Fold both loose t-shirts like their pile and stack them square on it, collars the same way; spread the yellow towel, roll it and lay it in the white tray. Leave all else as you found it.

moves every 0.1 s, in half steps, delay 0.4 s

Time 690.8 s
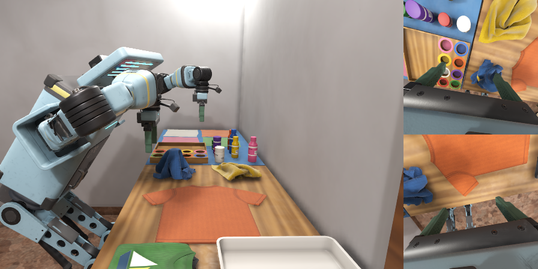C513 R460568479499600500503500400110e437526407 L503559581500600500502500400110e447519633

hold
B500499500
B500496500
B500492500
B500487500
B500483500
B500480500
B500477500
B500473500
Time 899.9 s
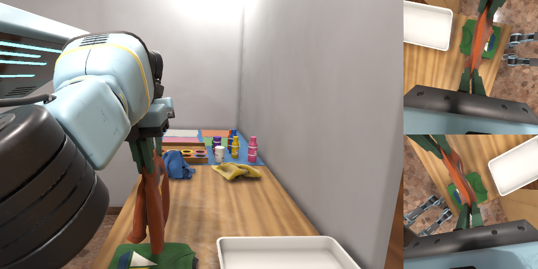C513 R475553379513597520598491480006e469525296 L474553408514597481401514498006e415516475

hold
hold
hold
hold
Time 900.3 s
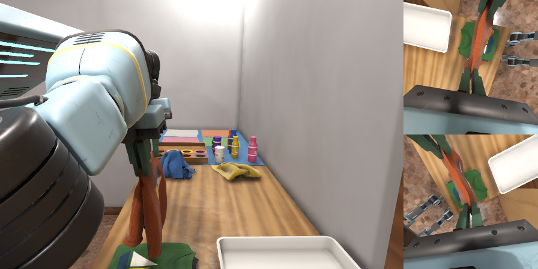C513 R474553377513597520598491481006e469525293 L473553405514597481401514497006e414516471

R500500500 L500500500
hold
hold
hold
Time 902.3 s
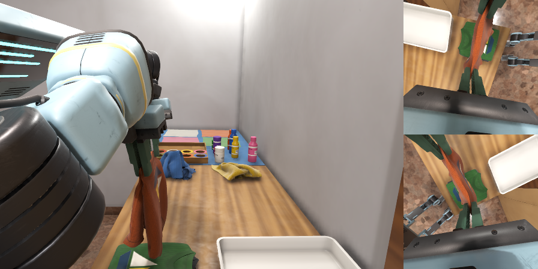C513 R474553377513597520598491481006e469525293 L473553405514597481401514497006e414516471

R547502487501510494500 L546504491501500492500
R542504488501510494500 L544504491501500494500
R540506488501508494500 L542506492501500494500e512498477
R538506490501506496500 L538506492499500492500e511500481
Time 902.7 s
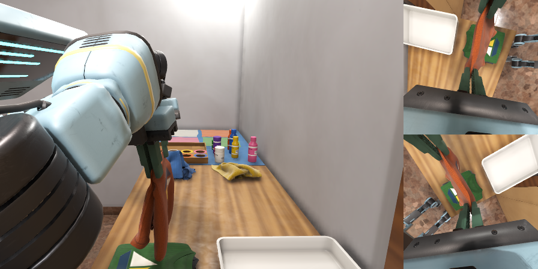C513 R481554375516597520596489476006e469526291 L480553403517597481402517497006e417516468

R536506491501506494500 L533504493499498492500
R533506493501506494500 L533506495501498494500
R531508493501506494500 L531508497501500494500
R529510492501504494500 L529510496501500492500
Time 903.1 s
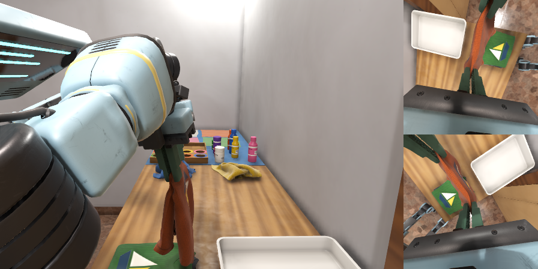C513 R491555373521596519594486470006e470527290 L490554401521596482402521497006e421517462

R529510492501504494500 L529510498501498492500
R527512494501504494500 L527512498501498494500
R525514494501502494500 L525514498499500494500
R523516495501502494500 L520516499499500494500
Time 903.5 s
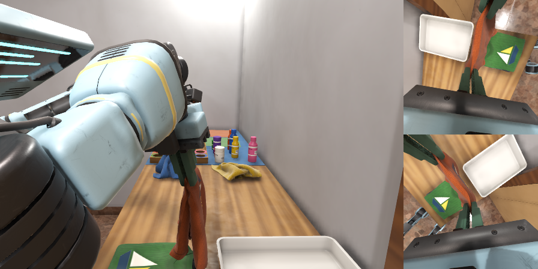C513 R498556371525595520592483466006e470528289 L497556399526595482403526497006e424519458

R517516496501502492500 L514518500501500494500
R509518497499502494500 L510520502501500494500
R501522496499500494500e498502490 L500522500501500494500e494502513
R492526499499498494500 L490526502501498494500
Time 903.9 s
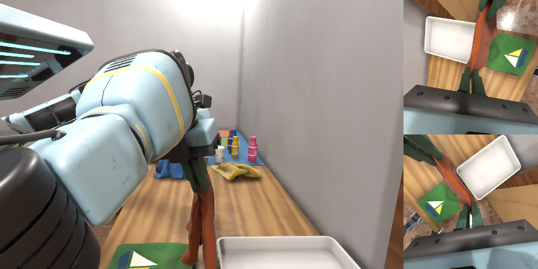C513 R503559370529594520591480464006e470530288 L503558398530593482405530497006e426521456

R482528497497496493500 L479526503501498494500
R474530498497496493500 L473530502501500494500
R472530498497496493500 L471530502499500496500
R470530497497494493500 L468530499499500496500
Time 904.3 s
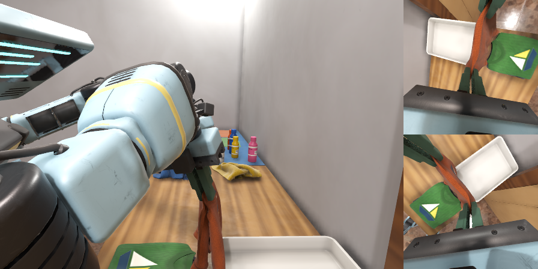C513 R505563370533592520590476463006e470532286 L505563398534592482406534498006e427523457

R466528497497492493500 L465528501501500496500
R464528497495490493500 L462528500501500496500e482496526
R462528498495490493500 L460528500501498496500
R460530498495490493500 L460528500501498494500
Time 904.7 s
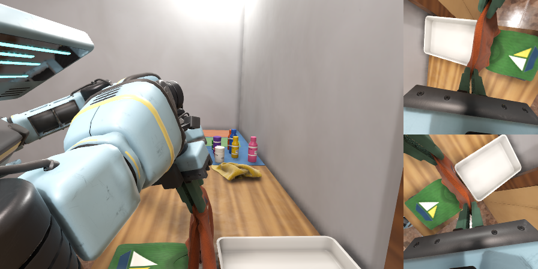C513 R500569370537591520590471467006e470534284 L500569398538591482407538497006e424524463

R460532498495490493500 L458530500499500494500
R462532498495490491500 L460530500
R462532498493490491500 L462534500501500496500
R464534499493490493500 L462536500501500494500
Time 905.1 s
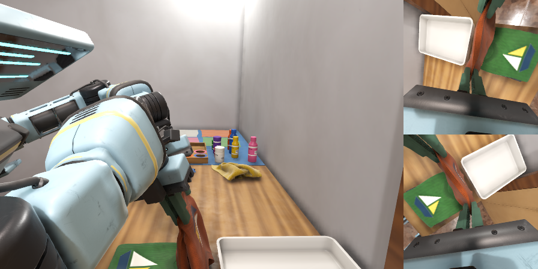C513 R493575370539590520590466474006e470536282 L492575398541590482409541497006e421524468

R466536499495490493500 L462536500501500494500
R464538499495490491500 L464536500499500494500e490504515
R466536499495492491500 L466534499499500494500
R466532499493492491500 L466532499501500492500
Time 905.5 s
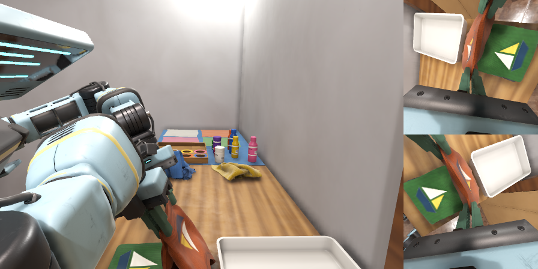C513 R484582369543588520590460482006e471538281 L484581397544588482410544497006e418525473

R466532499493490491500 L464532499501500494500
R466530499493490491500 L464528499499500494500
R466528499493492491500 L466528499499500494500
R468526499495492491500 L467526501501498492500
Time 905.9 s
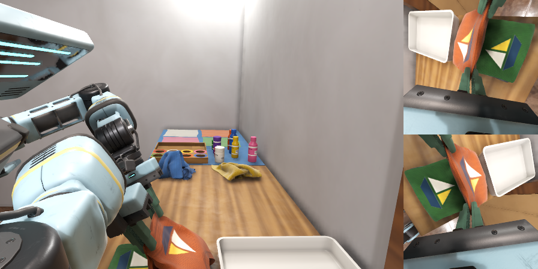C513 R477590369547586521588454490006e472541283 L476589397548586482413548497006e416527476

R470524499495492493500 L468524499501500494500
R472522498495494493500 L470522499501500494500
R476518498 L476518500
R478516499501500496500 L478516501501500496500
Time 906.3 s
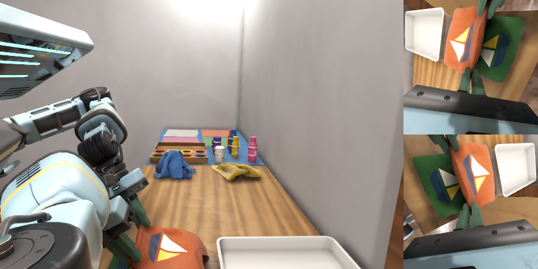C513 R469596369552583520585448498006e473543288 L468596397552583482415553497006e415530478

R478514499501500496500 L480514499501500496500
R480514499499500496500 L482512499499500496500e500504500
R484512500e501502522 L482510499e500504498
R486508500500500498500 L486508500500500498500
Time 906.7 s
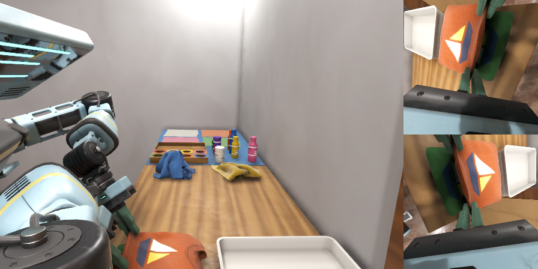C513 R463601369555581521583444503006e474545292 L462600397556581483417556498006e416534479

R492504499500500498500 L492504501
hold
hold
hold
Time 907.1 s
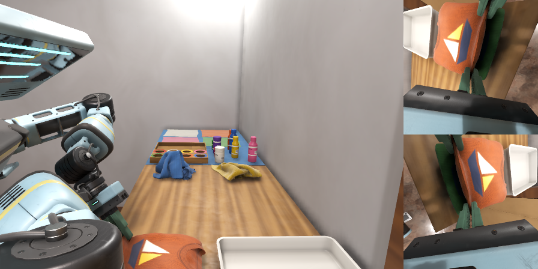C513 R458604368557580521581442503006e474547297 L458603397557580482419558497006e416535480

hold
R500500500
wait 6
R496502499499500504500 L496502499500500502500
R492504499499500508500 L492504501501500506500
R492504499498500510500 L490504500500500510500
R492504501498500510500 L490504500498500510500
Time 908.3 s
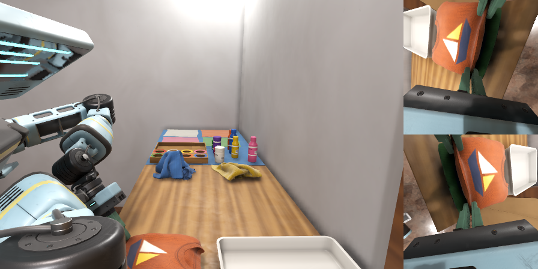C513 R457604368557579521581441502006e474547298 L457604397558580482419558498006e416536480

R490504500500500510500 L490506500498500510500
R490504500501500508505 L490506500500500510510
R494504499
R498502500500498502503
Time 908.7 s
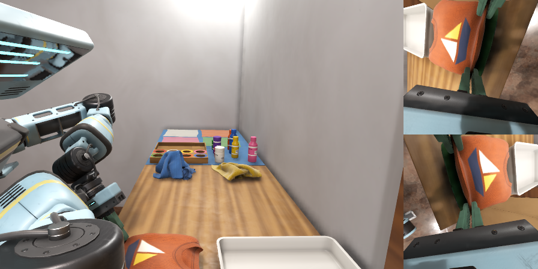C513 R456605368553583520584446502006e474547297 L455604397554582482416555498006e416535480

L500500500500500500497
hold
R500500500
hold
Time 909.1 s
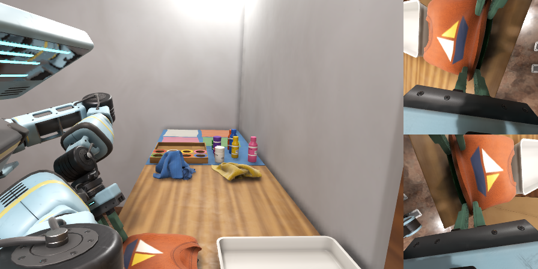C513 R454606368549585521586450502013e474548296 L454605397550585482414550498016e416535480

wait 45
R500500500500500500506 L500500500500500500507
hold
hold
hold
hold
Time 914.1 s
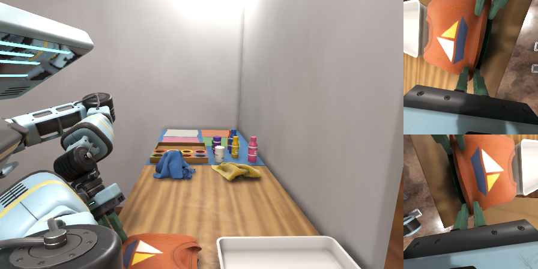C513 R454606368548585521587450503013e474548296 L454605397550585482414550498013e416535480

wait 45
R498498500 L498500500500500502500
R492492499499500506500 L492494501499500506500
R484486500498500510500 L486484500500500510500
R484480500500502512500 L484478500500500512500
R488476500500500512500 L488476498500500512500
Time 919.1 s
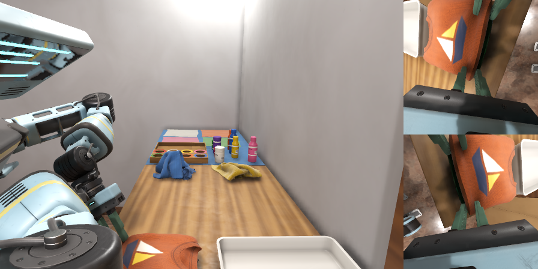C513 R454606368548585521587450503019e474548296 L454605397550585482414550498020e416535480

R492474499500500512500 L492474499498500512500
R494472499500500512500 L496472499498500512500
R498470500500502514500 L500470500500500512500
R502468500500504514500 L504468501500502514500e493476493
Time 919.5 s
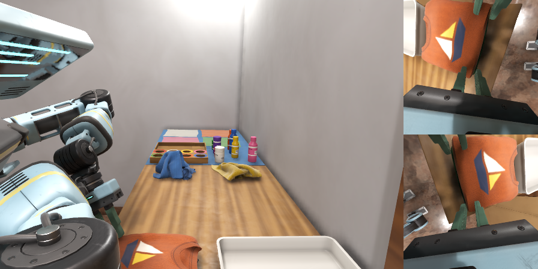C513 R452602368542588520590456502019e474546296 L451601397543588482410544498020e414532480

R506464501500506512500 L510464500500504514500
R508462501502510512500 L516462500500506512500
R512458500502514514500 L520458501500508512500
R516456498502518514500 L524456502500510512500
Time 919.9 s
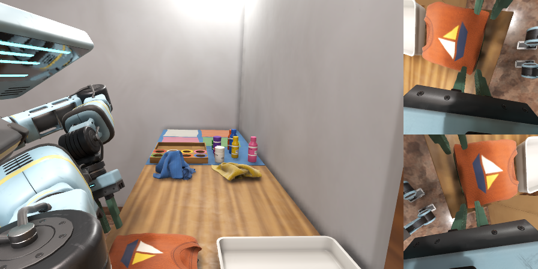C513 R451596368534592520594465502019e474543292 L450595397535592482406535498020e413528480

R518452501504520515500 L528452500500512514500
R520450501504522515500e494478487 L532452501502512514500
R526448502504524515500e493476491 L538448502502512512500
R526450502504522515500e493478493 L540448500502514512500
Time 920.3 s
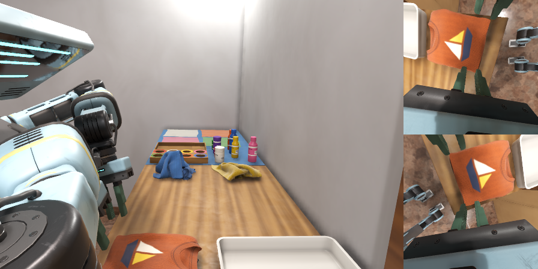C513 R453587368526595518597475493019e473540289 L454586397525595480403526502020e412524479

R516468500503514509500e497490495 L526468500
Re498494500
hold
hold
